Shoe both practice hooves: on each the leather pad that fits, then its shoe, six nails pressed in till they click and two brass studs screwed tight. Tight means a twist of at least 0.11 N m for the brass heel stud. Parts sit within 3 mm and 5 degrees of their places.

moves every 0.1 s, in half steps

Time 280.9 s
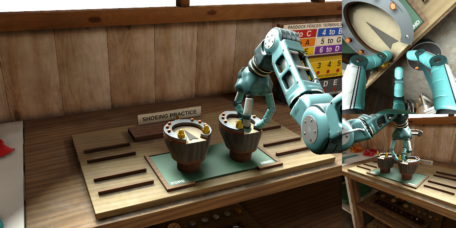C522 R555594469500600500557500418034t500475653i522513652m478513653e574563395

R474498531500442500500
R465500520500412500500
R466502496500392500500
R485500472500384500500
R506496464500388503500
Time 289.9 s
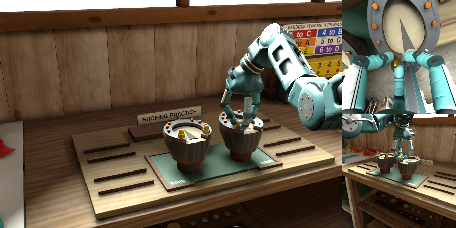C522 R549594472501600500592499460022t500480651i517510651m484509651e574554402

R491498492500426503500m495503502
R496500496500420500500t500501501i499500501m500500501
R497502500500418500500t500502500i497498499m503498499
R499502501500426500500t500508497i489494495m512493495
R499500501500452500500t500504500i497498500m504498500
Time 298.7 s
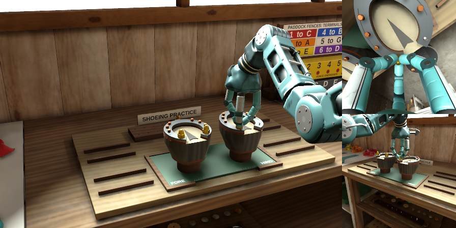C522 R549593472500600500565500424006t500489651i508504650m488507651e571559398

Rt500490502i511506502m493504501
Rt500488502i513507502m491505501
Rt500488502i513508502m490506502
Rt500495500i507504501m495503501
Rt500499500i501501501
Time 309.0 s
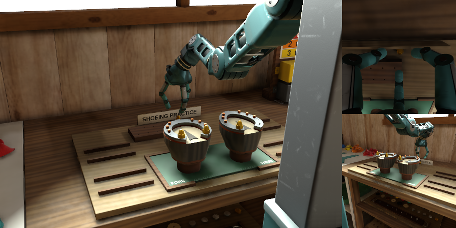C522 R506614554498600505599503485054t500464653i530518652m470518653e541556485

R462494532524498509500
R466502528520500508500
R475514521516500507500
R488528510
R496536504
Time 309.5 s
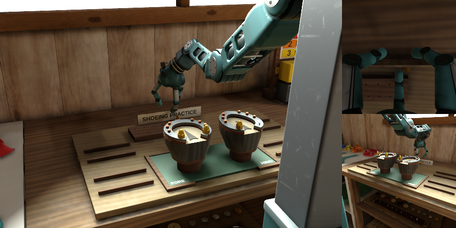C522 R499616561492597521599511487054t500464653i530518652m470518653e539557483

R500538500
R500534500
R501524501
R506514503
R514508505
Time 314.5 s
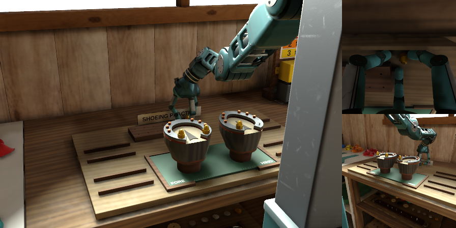C522 R515625551499600500599500486034t500476653i523513653m478513653e545556485

Rt500512500i489494500m511494500
Rt500504499i496498499m503498499
Rt500507497i490495496m509495496
Rt500514492i481489488m519489488
Rt500522488i473485481m527485481
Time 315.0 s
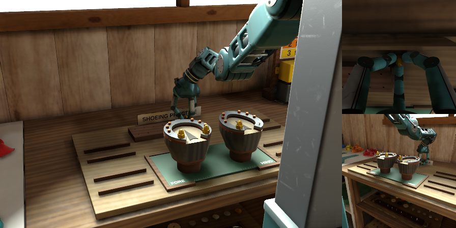C522 R515625551499600500599500486013t500486651i513508652m487507652e545556485

hold
hold
hold
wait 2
R503480500
R507460501500498500500
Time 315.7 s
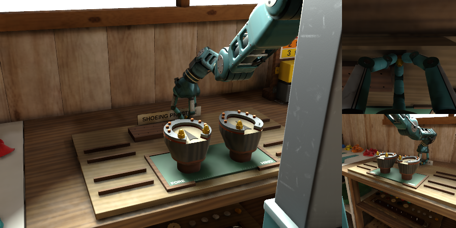C522 R515624551499600500599501486011t500487651i513507651m488507651e545556485

R521440506500490500500
R539428511500482500500
R551420515500476500500
R557420518499474499500
R559420516499474499500
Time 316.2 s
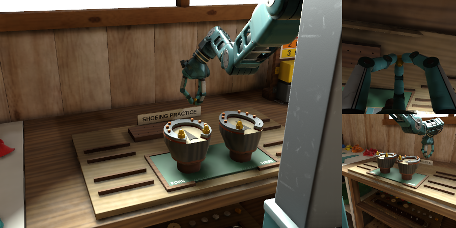C522 R525606554500600500600500501011t500487651i513507651m488507651e550552489

R557420518500474500500
R554424515500474500500
R549430515499476499500
R537448510499482499500
R526464508500488500500
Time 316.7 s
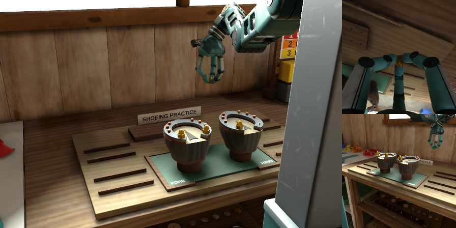C522 R538588558500600500598500522011t500487651i513507651m488507651e557538497

R513482504
hold
R500500500499500499500
hold
hold
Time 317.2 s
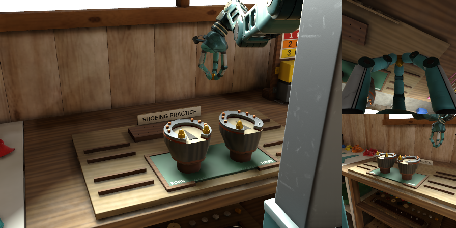C522 R540586559500600500597500525011t500487651i513507651m488507651e557535498

hold
B494500500
B485500500
B472500500
B462500500
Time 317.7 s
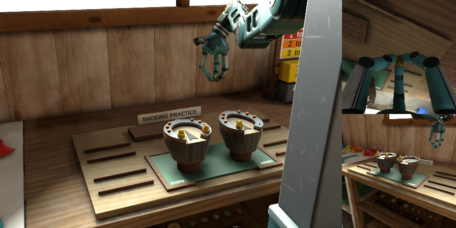C522 R541587555500600499597500525011t500487651i513507651m488507651e559535493

B452500499
B444500499
B437500499
B432500500
B430500500
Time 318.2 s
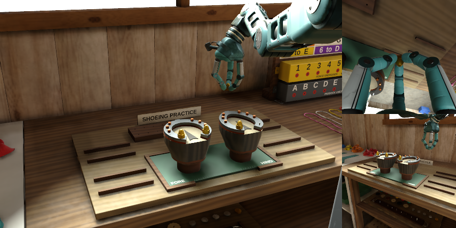C522 R549586526500600500597500525011t500487651i513507651m488507651e567535465

B429500500
B430500499
B433500499
B439500499
B447500500
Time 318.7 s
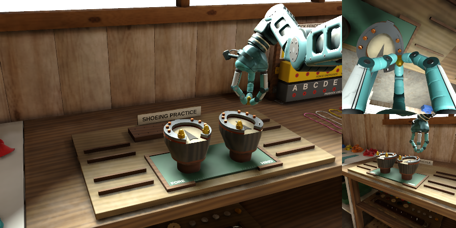C522 R560586492500600500597500524011t500487651i513507651m488507651e577536431

B455500500
B465500500
Ri475485482m524485483 B475500500
B487500500
hold
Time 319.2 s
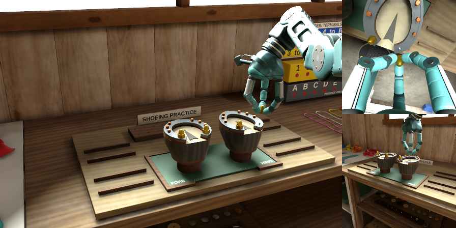C522 R564586476500600500597500524011t500487651i513507651m488507651e582536415

hold
hold
hold
hold
R501500496
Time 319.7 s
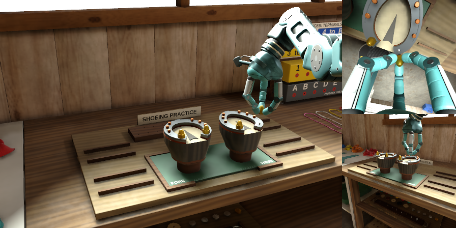C522 R564586477500600500597500524011t500487651i513507651m488507651e582536416

R499514499500498500500
R496528502500496500500
R496532502
R497528500
R501516499
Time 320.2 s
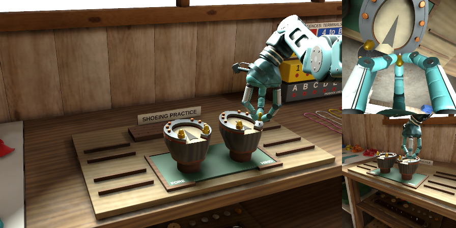C522 R563592477500600500597500526011t500487651i513507651m488507651e581536415

hold
Ri475484482m524485483
Ri475484482m524485483
Ri475484482m524485483
Ri476484482m524485483
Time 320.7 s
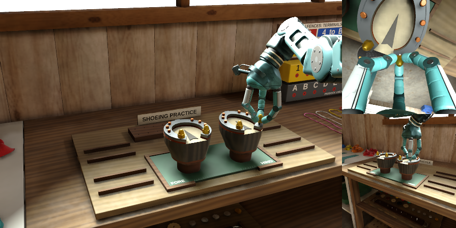C522 R564593477500600500597500526011t500487651i513507651m488507651e581536415

Ri476484482m524485483
R499500501i476484482m524485483
Ri476484482m524485483
Ri476484482m524485483
Ri476484482m524485483
Ri476484482m524485483
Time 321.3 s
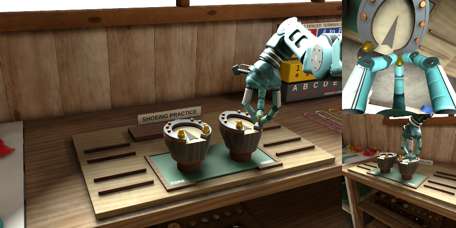C522 R563593477500600500597500526011t500487651i513507651m488507651e581535416

Ri476484482m524485483
R500502500i476484482m524485483
R500506500501498501500i476484482m524485483
R500510500i476484482m524485483
R500512500500500500500i476484482m524485483
Ri476484482m524485483
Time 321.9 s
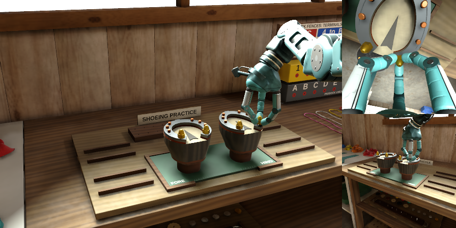C522 R564594477500600500596500527011t500487651i513507651m488507651e582536416

R500504500i476484482m524485483
Ri476484482m524485483
Ri476484482m524485483
Ri476484482m524484483
R500504500500512500500i476484482m524484483
R500502500500528500500i476484482m524484483
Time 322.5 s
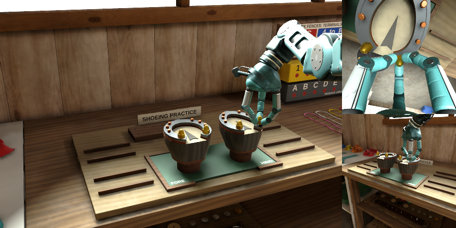C522 R563594477500600500597500524011t500487651i513507651m488507651e581536415

R500502500500552500500i476484482m524484483
R499504501500576500500i476484482m524484483
R499504501500594500500t500520488i476484482m523484483
R499504501500602500500i476484482m524484483
R499504501500604500500i476484482m524484483
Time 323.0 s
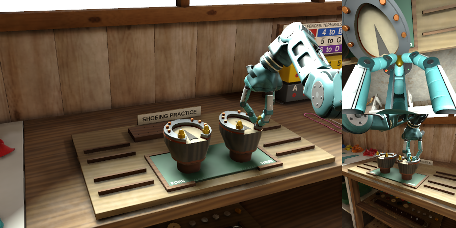C522 R563594477500600500592500460011t500487651i513507651m488507651e581553406

R499504501500604500500i476484482m524484483
R499502501500598500500i476484482m524484483
R499502501501586501500i476484482m524484482
R499498501503556500500i476484482m523484482
R499494501501524499500i476484482m523484482
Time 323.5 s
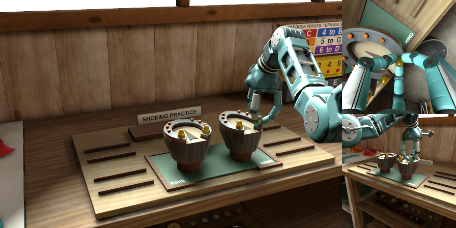C522 R563594477500600500539500408011t500487651i513507651m488507651e576561400

R499494501i476484482m523484483
Ri476484482m523484483
Ri476484482m524484483
Ri476484482m524484482
Rt500516491i480486486m519487487
R500496500t500506497i492495496m508495496
R500500500t500499500i501500500m499500500
R501502499t500499500
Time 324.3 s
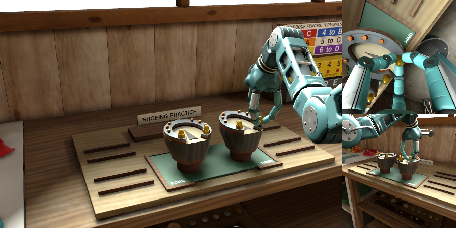C522 R563594477500600500537500407014t500486652i514508652m487508652e576561400

R501502499500496500500t500498500i501501500m499501500
R500502500500494500500i501501499m499501499
R500500500500492500500t500495500i504502500m496503500
R500500500500488500500t500492500i507504500m492505500
R500500500500480500500t500492501m493504501
